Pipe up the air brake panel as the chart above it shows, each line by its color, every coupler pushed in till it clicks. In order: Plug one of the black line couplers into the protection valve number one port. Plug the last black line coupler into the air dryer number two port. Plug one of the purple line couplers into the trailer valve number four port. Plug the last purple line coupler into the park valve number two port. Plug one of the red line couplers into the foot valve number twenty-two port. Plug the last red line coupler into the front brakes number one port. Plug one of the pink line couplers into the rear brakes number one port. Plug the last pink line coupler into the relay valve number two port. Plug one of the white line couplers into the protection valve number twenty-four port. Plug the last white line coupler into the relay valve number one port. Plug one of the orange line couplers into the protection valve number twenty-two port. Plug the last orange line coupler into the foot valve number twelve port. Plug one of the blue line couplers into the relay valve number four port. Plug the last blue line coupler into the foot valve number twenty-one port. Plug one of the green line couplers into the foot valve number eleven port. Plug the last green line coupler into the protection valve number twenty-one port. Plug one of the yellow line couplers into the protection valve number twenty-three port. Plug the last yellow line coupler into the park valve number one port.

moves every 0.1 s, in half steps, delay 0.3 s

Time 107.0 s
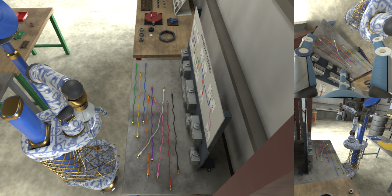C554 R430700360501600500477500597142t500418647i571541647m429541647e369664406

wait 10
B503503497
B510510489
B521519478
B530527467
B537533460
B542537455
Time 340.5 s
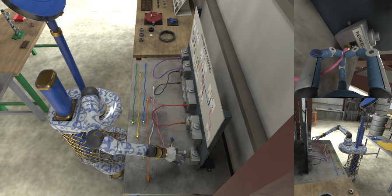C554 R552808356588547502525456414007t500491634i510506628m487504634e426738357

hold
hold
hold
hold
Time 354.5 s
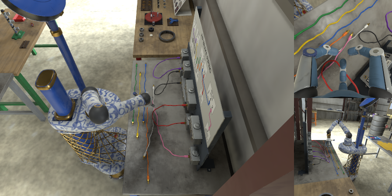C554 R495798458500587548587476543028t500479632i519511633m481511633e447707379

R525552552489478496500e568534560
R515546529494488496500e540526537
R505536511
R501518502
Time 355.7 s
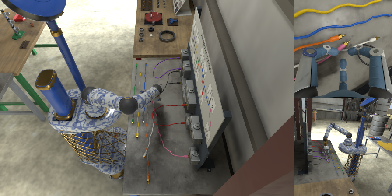C554 R503816477489592537571481568028t500479632i519511633m481511633e470718395

hold
hold
R497510503500494500500
R493520505500486500500
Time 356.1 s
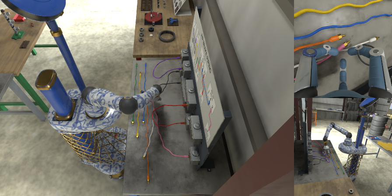C554 R503816477489592538571481568028t500479632i519511633m481511633e470718395

R491530508500482500500
R490534511500484500500
R491532510500490500500
R495524509t500502500i497499500m503498500
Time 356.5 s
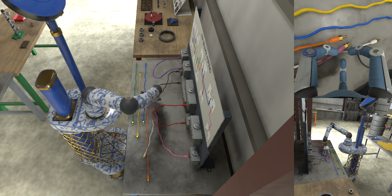C554 R502820478486592537565481574028t500479632i519511633m481511633e472722396

R499514503499498498500t500505500i495497500m505497500
R499512503
R499514503t500504500i495498500m504497500
Rt500504500i495498500m499500500
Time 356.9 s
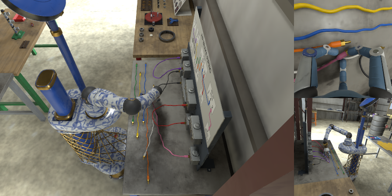C554 R501825479484592536561481577025t500479632i518510633m483510632e474725398

R498514501m499500500
Rt500500499i499500500m502499499
Rt500502497i496497498m506496497
Rt500505496i493495496m510494495
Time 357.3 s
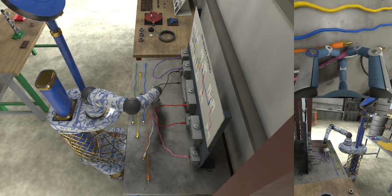C554 R501825479485592536561480577018t500485633i515509631m484510632e474725398

R500510500t500506497i491495496m510494495
R500506500503500501500i493496498
R500502500514500507500
R500500500527500512500t500506497m508493495
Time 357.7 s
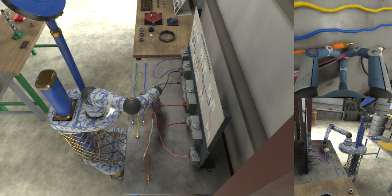C554 R501825479484592535561481577013t500485631i510505627m487510631e474725399

R502498499532500514500
R502496499535500515500e477588442
R500496500535502515500t500507497i497499500m509492494
R502496499537502514500
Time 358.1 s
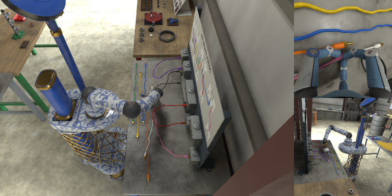C554 R501825479479586546562475574010t500486631i507504627m488510632e472734390

R502496499537500514500
R502494499532500514500t500508496i497498499m510492492
R502484499521500508500
R500476500
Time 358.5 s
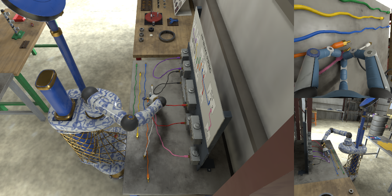C554 R501823480471569566565464567008t500487632i506504627m488510633e467752382

R498482501t500507496i499499500m509492493
Rt500505497i500500502m507492495
hold
hold
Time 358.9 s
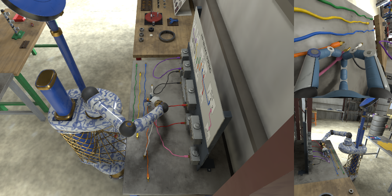C554 R501819480468559574567459562008t500487632i506504627m488510633e465756380

R497478499t500506496m507493493
R489458496498502501500e490476487
R468444486496504500500
R448438477494508496500t500505497m507493494
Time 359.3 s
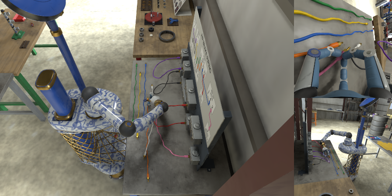C554 R501818480468559574567459562008t500487633i506504628m488510634e465755380

R434432470491510495500
R429430463490510498500t500506496i500499500m508493493
R443430449493516499500i499499500m508492493
R460432434496524500500t500507495m509492492e393438450
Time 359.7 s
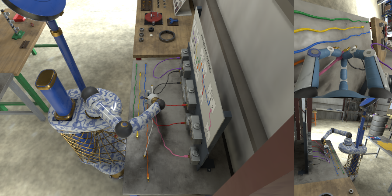C554 R493807477472563573569460560007t500487633i506504628m488510634e456741372

R483436420498532501500e384454454
R499442413499536503500e384464463
R507444412501536502500e386470473
R509446411503536501500e388474483
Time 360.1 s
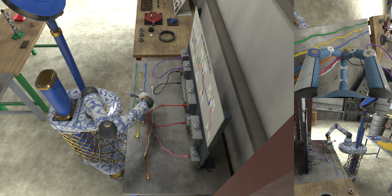C554 R482792465485567572577462551007t500487633i506503627m489510634e433726362

R509446411500536500500e395476494
R513448414500536500500
R522460421501538502500
R532474429501538502500
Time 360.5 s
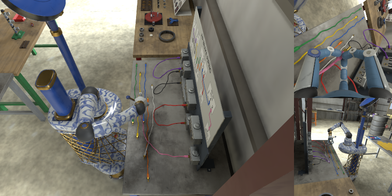C554 R484780446505567574589463528007t500487633i506503627m489510634e409720359

R542488436498538501500t500506496i500501501m506492493
R546494441498536501500t500505497i501501503m505493495
R548496444498536501500i501501502m506492494
R548498444498538501500t500506496i500501501
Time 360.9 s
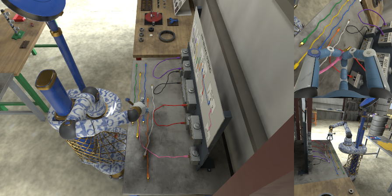C554 R489772429525567570593463502007t500487633i506503627m489510634e397715361

R548498444497538499500i499500501m507492493
R548498444496538502500t500507495i499500500m508492492
R548498444496538502500
R549498446498538501500
